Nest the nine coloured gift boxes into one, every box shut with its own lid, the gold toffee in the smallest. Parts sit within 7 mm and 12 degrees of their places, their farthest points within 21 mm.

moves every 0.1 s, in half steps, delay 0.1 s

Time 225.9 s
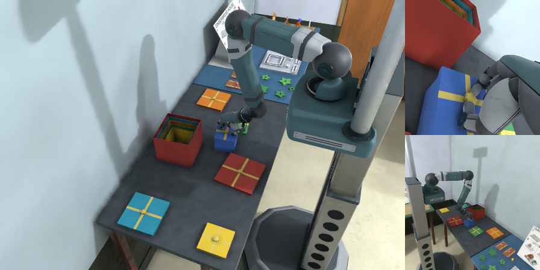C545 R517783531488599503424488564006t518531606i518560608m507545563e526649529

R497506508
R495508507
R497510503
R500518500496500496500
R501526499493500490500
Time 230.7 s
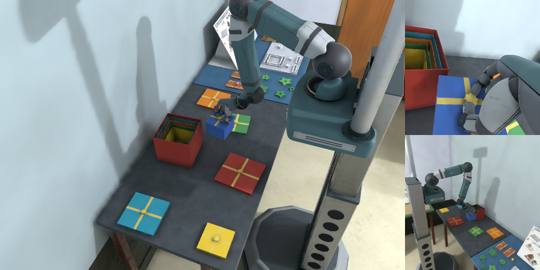C545 R508761532467593486450496587007t518531606i519560608m506544567e529630527

R454402491499492501500t500503499i500495498m500501498
R433418488499488501500m500501497
R410450485499486501500t500503498
R392478482497486500500
R385496481497486500500
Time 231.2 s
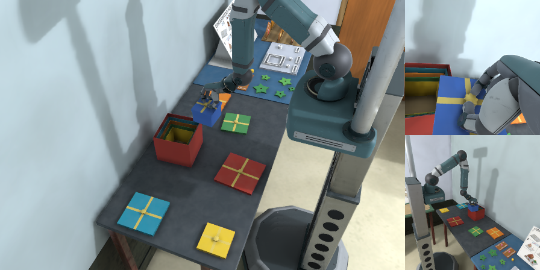C545 R492741529468593482442496582007t518531607i518561608m506545564e535607514

R388502481499486501500
R399516481499490501500
R413528485497492503500
R438532489499494501500
R459526494
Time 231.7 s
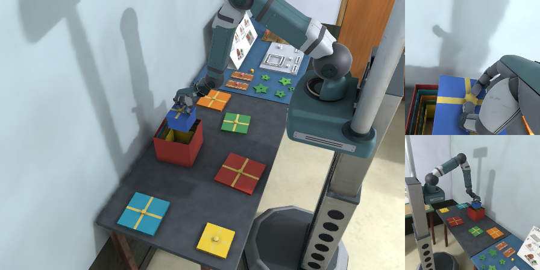C545 R466745525470592476434498575007t518531607i518561608m506545564e528612508

R480514496
hold
R500498500501500501500
hold
hold
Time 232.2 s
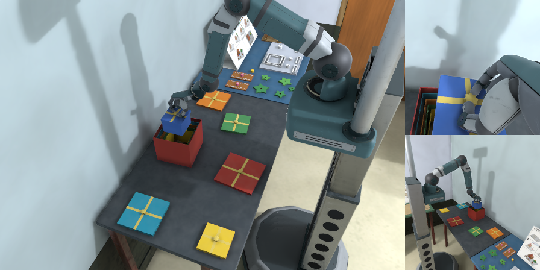C545 R462747524470592476433497575007t518531607i518561608m506545564e525617507

hold
R503508497504496502500
R502520496507494502500
R500542494
R499558499
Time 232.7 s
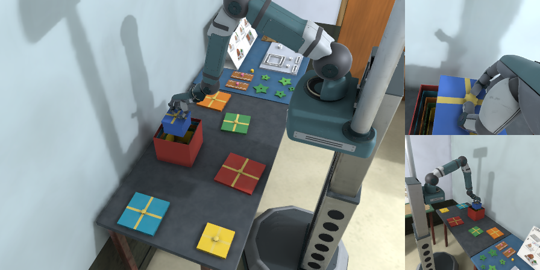C545 R462752523469593478431495572007t518531607i518561608m506545564e523621508

R500568500500500500500
R501570501
R503570500
R501570499
R500568500
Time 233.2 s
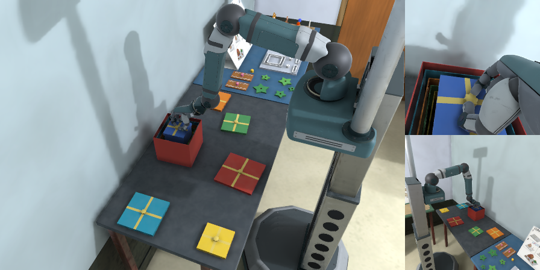C545 R462768523470593478431495572007t518531607i518561608m506545564e518635509

R501562501
R501548501
R501534501
R501526501
R501522501
